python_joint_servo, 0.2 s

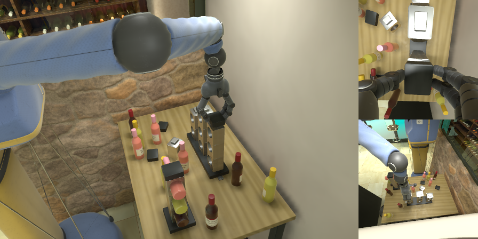R joints 104 36 -116 93 -71 10 147, 836 -245 321, 1 1 -100, 100 -2 1, 50, tips 0 -36 176, 15 36 178, -15 36 178. Torso joints 919. Base. Camera 464 -1070 1010, 20 77 -61, 95 -31 -8
arm.servo_j([1.820, 0.624, -2.025, 1.618, -1.240, 0.181, 2.573])
arm.gripper.move(0.050)
arm.move_thumb(0.000, -0.036, 0.176)
arm.move_index(0.015, 0.036, 0.178)
arm.move_middle(-0.015, 0.036, 0.178)
torso.move(0.919)
base.move(0.000, 0.000, 0.000)

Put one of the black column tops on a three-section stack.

arm.servo_j([1.813, 0.622, -2.025, 1.615, -1.237, 0.176, 2.573])
arm.gripper.move(0.035)
arm.move_thumb(0.000, -0.016, 0.170)
arm.move_index(0.015, 0.019, 0.174)
arm.move_middle(-0.015, 0.019, 0.174)
